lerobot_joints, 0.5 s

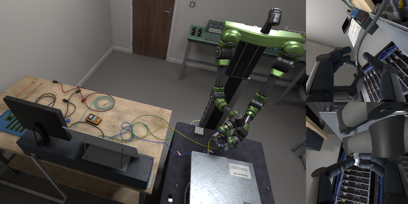R joints -21 18 94 -65 -83 -64, 704 -153 1066, 76 -16 -63, 2 98 -21, 7, tips 0 -13 129, 12 12 130, -12 11 130. L joints -24 15 75 20 -16 -83, 667 -152 1032, 43 -90 8, 79 33 -51, 28, tips 0 23 145, 12 -22 146, -12 -22 147. Torso joints 704. Base. Camera 1466 -524 2107, -70 -11 -70, -24 97 8
{"right_j1.pos": -20.8, "right_j2.pos": 18.1, "right_j3.pos": 93.6, "right_j4.pos": -65.1, "right_j5.pos": -83.2, "right_j6.pos": -63.5, "right_grip.pos": 5, "right_thumb_x.pos": 0.0, "right_thumb_y.pos": -12.6, "right_thumb_z.pos": 129.2, "right_index_x.pos": 11.5, "right_index_y.pos": 12.1, "right_index_z.pos": 130.0, "right_middle_x.pos": -11.5, "right_middle_y.pos": 10.5, "right_middle_z.pos": 129.6, "left_j1.pos": -24.3, "left_j2.pos": 14.9, "left_j3.pos": 74.6, "left_j4.pos": 19.7, "left_j5.pos": -15.9, "left_j6.pos": -83.2, "left_grip.pos": 22, "left_thumb_x.pos": 0.0, "left_thumb_y.pos": 22.8, "left_thumb_z.pos": 145.2, "left_index_x.pos": 11.5, "left_index_y.pos": -21.8, "left_index_z.pos": 146.1, "left_middle_x.pos": -11.5, "left_middle_y.pos": -22.4, "left_middle_z.pos": 146.7, "t1.pos": 704.0, "forward.pos": 0.0, "left.pos": 0.0, "turn_left.pos": 0.0}

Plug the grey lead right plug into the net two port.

{"right_j1.pos": -20.8, "right_j2.pos": 18.1, "right_j3.pos": 93.6, "right_j4.pos": -65.1, "right_j5.pos": -83.2, "right_j6.pos": -63.5, "right_grip.pos": 0, "right_thumb_x.pos": 0.0, "right_thumb_y.pos": -4.4, "right_thumb_z.pos": 124.8, "right_index_x.pos": 11.5, "right_index_y.pos": 3.8, "right_index_z.pos": 126.3, "right_middle_x.pos": -11.5, "right_middle_y.pos": 5.3, "right_middle_z.pos": 127.2, "left_j1.pos": -24.3, "left_j2.pos": 14.9, "left_j3.pos": 74.5, "left_j4.pos": 19.5, "left_j5.pos": -15.9, "left_j6.pos": -83.0, "left_grip.pos": 15, "left_thumb_x.pos": 0.0, "left_thumb_y.pos": 18.8, "left_thumb_z.pos": 145.2, "left_index_x.pos": 11.5, "left_index_y.pos": -17.8, "left_index_z.pos": 146.1, "left_middle_x.pos": -11.5, "left_middle_y.pos": -16.5, "left_middle_z.pos": 146.7, "t1.pos": 704.0, "forward.pos": 0.0, "left.pos": 0.0, "turn_left.pos": 0.0}
